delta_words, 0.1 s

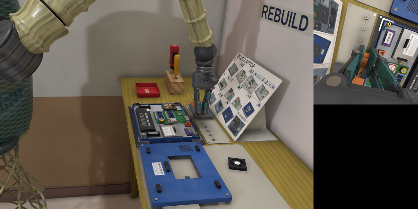R 208 523 1170, 2 98 -18, -99 -1 -16, 16. Camera 607, 2 40 92, 100 -5 0

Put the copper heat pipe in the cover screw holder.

R right 36 down 12 near 27 tipaway 0 close 16
